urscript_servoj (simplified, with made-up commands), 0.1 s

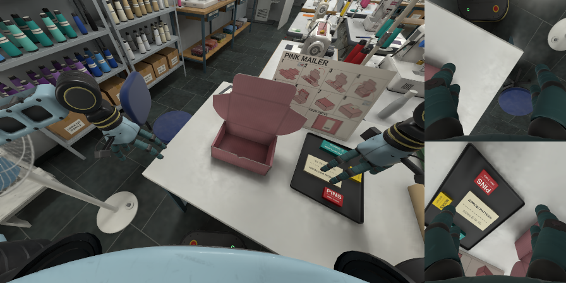R joints 134 100 -120 129 93 -105 -74, 328 -382 961, -1 0 -100, -26 97 0, 112, tips 19 -66 131, 19 66 131, -19 66 131, -19 -66 132. L joints 97 79 -90 131 102 -87 -39, 360 242 951, 0 -17 -98, 0 98 -17, 112, tips 19 66 131, 19 -66 131, -19 -66 131, -19 66 131. Torso joints 642. Base. Head 3 53. Camera 127 3 1334, 60 3 -80, 6 -100 0
right: servoj([2.3320, 1.7463, -2.0936, 2.2533, 1.6261, -1.8334, -1.2866])
right: rq_move(0)
right: set_thumb([0.019, -0.066, 0.131])
right: set_index([0.019, 0.066, 0.131])
right: set_middle([-0.019, 0.066, 0.131])
right: set_ring([-0.019, -0.066, 0.132])
left: servoj([1.6972, 1.3860, -1.5657, 2.2804, 1.7812, -1.5152, -0.6735])
left: rq_move(0)
left: set_thumb([0.019, 0.066, 0.131])
left: set_index([0.019, -0.066, 0.131])
left: set_middle([-0.019, -0.066, 0.131])
left: set_ring([-0.019, 0.066, 0.131])
set_torso([0.642])
set_base([0.000, 0.000, 0.0000])
set_head([0.0556, 0.9236])

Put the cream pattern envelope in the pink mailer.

right: servoj([2.3198, 1.7364, -2.1094, 2.2275, 1.6094, -1.8087, -1.3678])
right: rq_move(1)
right: set_thumb([0.019, -0.063, 0.131])
right: set_index([0.019, 0.064, 0.131])
right: set_middle([-0.019, 0.064, 0.131])
right: set_ring([-0.019, -0.064, 0.132])
set_base([0.000, 0.000, 0.0005])
set_head([0.0566, 0.9212])
